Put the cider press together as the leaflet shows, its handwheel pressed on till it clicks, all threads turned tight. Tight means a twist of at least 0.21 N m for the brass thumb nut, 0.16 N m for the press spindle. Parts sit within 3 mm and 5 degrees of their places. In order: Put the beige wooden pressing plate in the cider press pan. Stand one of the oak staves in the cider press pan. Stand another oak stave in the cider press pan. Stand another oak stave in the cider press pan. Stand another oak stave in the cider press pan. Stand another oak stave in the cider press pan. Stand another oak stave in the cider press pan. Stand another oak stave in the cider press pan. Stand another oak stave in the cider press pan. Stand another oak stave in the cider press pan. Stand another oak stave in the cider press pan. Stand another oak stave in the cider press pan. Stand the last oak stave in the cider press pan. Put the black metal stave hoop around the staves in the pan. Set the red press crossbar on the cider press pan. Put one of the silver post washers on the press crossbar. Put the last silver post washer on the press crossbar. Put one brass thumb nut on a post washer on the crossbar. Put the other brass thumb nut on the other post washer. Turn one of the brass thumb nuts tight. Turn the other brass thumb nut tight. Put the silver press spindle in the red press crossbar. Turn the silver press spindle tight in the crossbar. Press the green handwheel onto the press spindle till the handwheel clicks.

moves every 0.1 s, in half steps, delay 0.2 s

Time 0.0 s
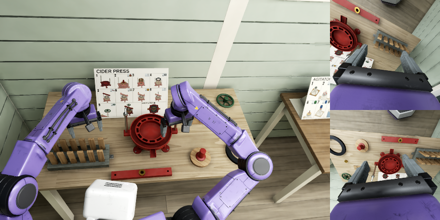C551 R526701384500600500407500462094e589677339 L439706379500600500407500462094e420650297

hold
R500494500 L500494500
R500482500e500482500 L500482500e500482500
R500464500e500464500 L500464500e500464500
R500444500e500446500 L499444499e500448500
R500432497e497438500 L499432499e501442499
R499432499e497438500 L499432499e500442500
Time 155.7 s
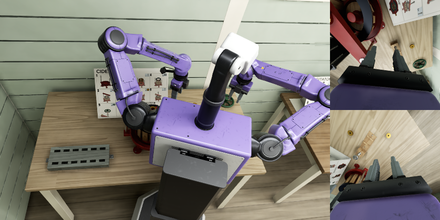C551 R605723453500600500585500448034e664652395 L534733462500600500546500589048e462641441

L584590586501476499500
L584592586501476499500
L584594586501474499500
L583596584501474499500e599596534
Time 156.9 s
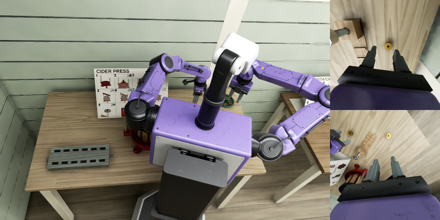C551 R606723453500600500585500448034e664652395 L570781499499600498508502600048e511684458

hold
hold
L500504500
hold
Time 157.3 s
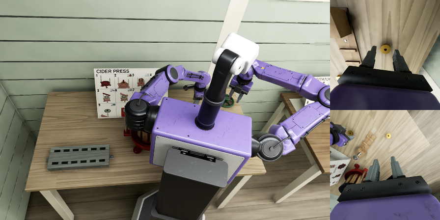C551 R606723453500600500585500448034e664652395 L572791501500600499503501600048e516694455

hold
L500514500
L500528500
L500536500
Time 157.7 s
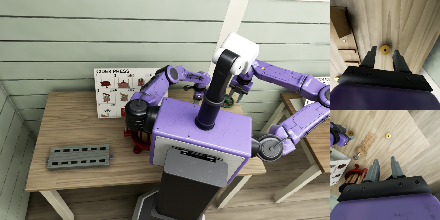C551 R606723453500600500585500448034e664652395 L572792501500600500503500600048e516694455

L500534500
L500524500
hold
hold
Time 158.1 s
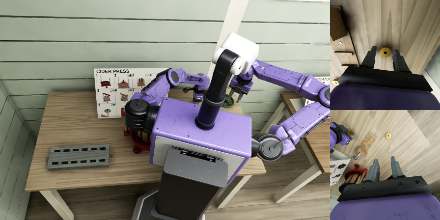C551 R606723453500600500585500448034e664652395 L572796502500600500503500600048e518699453

hold
L500500500500500500460
L500500500500500500460
L500500500500500500460
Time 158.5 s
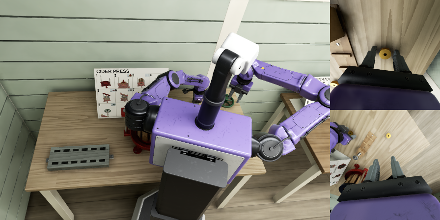C551 R606723453500600500585500448034e664652395 L572798502500600500503500600048e518700453

L500500500500500500490
L500496500500500500490
L500478500500500500490
L501454499
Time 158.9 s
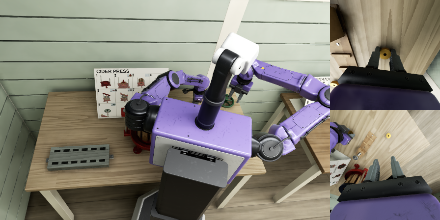C551 R606723453500600500585500448034e664652395 L572798502500600500503500600030e519700453

L507424490e474432522
L514400479
L524390464
L532386455
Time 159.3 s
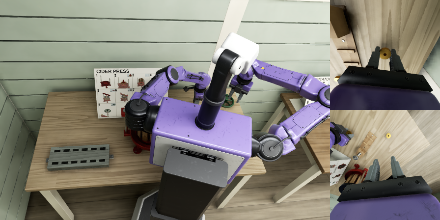C551 R606723453500600500585500448034e664652395 L572791501500600500503500600030e517695455

L541392444
L544394441
L545400437
L542406440
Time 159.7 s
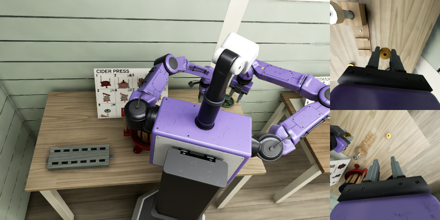C551 R606723453500600500585500448034e664652395 L578773494500600501503499600030e514680456

L535424449e506450486
L527442462
L517466477
hold
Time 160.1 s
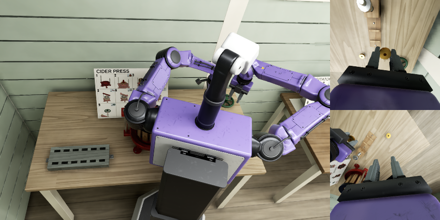C551 R606723453500600500585500448034e664652395 L584759485500600500503500600030e516668454

L503494497
hold
hold
hold
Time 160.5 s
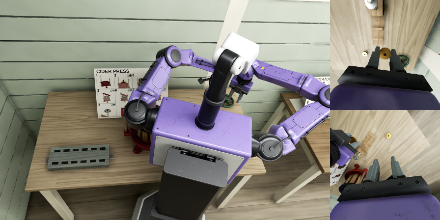C551 R606723453500600500585500448034e664652395 L586756483500600500503500600030e516665453

B499500504
B497500514
B494500529
B491500544
R494498500 L494498500 B489499558
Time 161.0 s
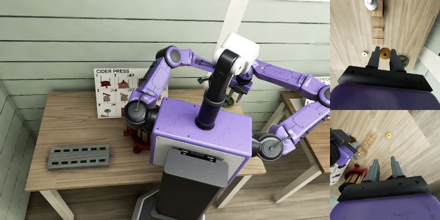C551 R605723453500600500586500449034e664652396 L584756483500600500502500600030e515665452

R494498500 B487499568
L494498500 B485499574
R497500500 B484499576
B484499576
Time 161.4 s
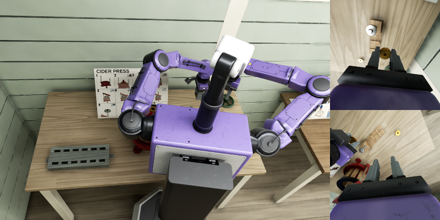C551 R588723457500600500593500463034e656652410 L564756484500600500486500599030e500665442

B485499572
L500500500 B487499565
B489499554
B492499541
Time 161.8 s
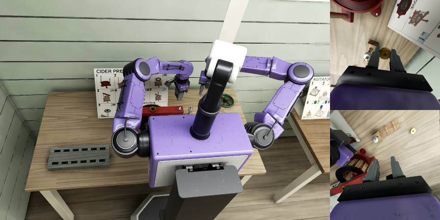C551 R565723458500600500599500483034e641652426 L536756478500600500466500594030e482665425

R503500500 L503500500 B495500525
L506500500
R506500500
hold
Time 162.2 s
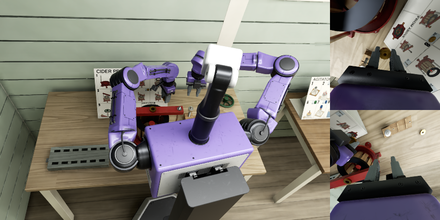C551 R552723456500600500600500496034e631652434 L519756473500600500454500589030e473665413

hold
hold
L499498499
hold
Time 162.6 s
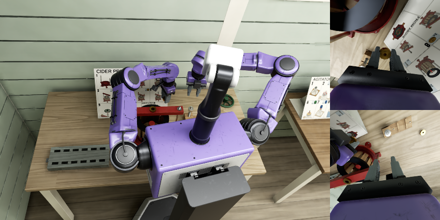C551 R553723456500600500600500496034e632652434 L520756473500600500454500589030e474665413

hold
R518514499500492500514
R537528499500482500500
R561548498500470500500
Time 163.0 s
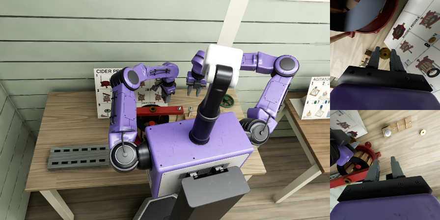C551 R552723456500600500600500496034e632652434 L520756473500600500454500589030e474665413

R578560499500460500500
R589570500500454500500
R593574498500452500500
R595574497500450500500
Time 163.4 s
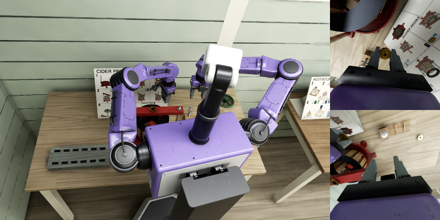C551 R560729456500600500600500509048e638656432 L520756473500600500454500589030e474665413

R595574497500452500500
R595574497501452499500
R595576497501452499500
R595576497500450497500
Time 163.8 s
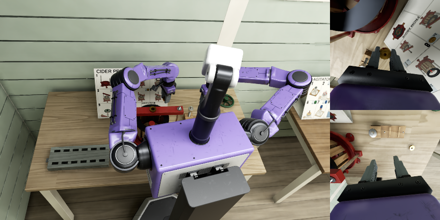C551 R575741456499600500594501535048e650664425 L520756473500600500454500589030e474665413

R593578498499450499500
R592580500499450499500
R591582498501452499500
R588584498501452499500
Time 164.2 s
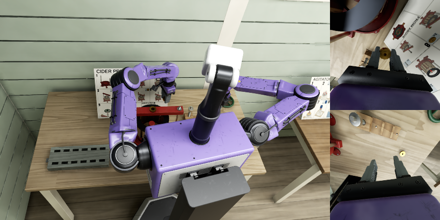C551 R590753456499600500581501559048e660674416 L520756473500600500454500589030e474665413

R585588498501452499500
R581592499500452497500
R574598500500452497500
R561602498500452497500
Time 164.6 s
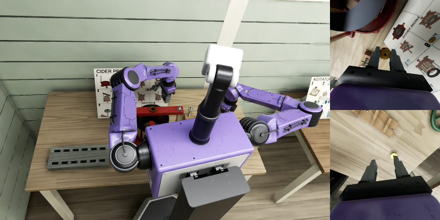C551 R604766456499600500562501579048e666688404 L520756473500600500454500589030e474665413

R547602498500454500500
R531588499500466500500
R517570501501478499500
R507544502
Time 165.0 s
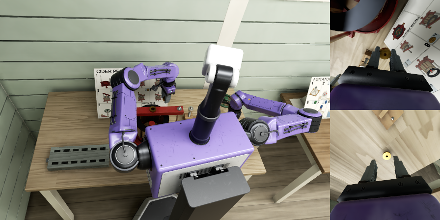C551 R615783456500600499539501592048e667691402 L520756473500600500454500589030e474665413

R500522500
R500506500501500501500
hold
hold
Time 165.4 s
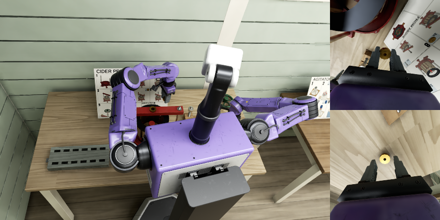C551 R617792456501600500530500595048e663683412 L520756473500600500454500589030e474665413

hold
R499514501
R497528500
R497536500
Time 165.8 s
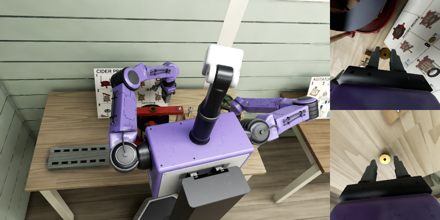C551 R617792456500600500530500595048e663683411 L520756473500600500454500589030e474665413

R496534501
hold
R497512500
hold
